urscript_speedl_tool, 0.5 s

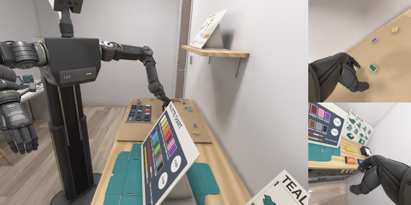R -341 285 405, 0 100 0, 78 0 -63, 47, tips 13 9 104, 18 69 105, 3 69 105, -11 69 102, -23 71 92. L 109 478 1084, 0 100 0, -96 0 -29, 30, tips 12 -10 104, 12 -69 106, 6 -36 63, -8 -34 55, -18 -33 49. Base. Camera 563, 1 36 93, 100 -3 0

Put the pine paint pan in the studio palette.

speedl(in_tool([0.000, 0.000, 0.000, 0.00, 0.00, 0.00]), a=5) # right
rq_move(108) # right
set_thumb([0.000, 0.000, 0.000]) # right
set_index([0.000, 0.000, 0.000]) # right
set_middle([0.000, 0.000, 0.000]) # right
set_ring([0.000, 0.000, 0.000]) # right
set_little([0.000, 0.000, 0.000]) # right
speedl(in_tool([0.026, -0.027, 0.038, 0.00, 0.00, -0.17]), a=5) # left
rq_move(158) # left
set_thumb([0.000, 0.000, 0.000]) # left
set_index([0.000, 0.000, 0.000]) # left
set_middle([0.000, 0.000, 0.000]) # left
set_ring([0.000, 0.000, 0.000]) # left
set_little([0.001, 0.000, 0.002]) # left
set_base([0.000, 0.000, 0.000])
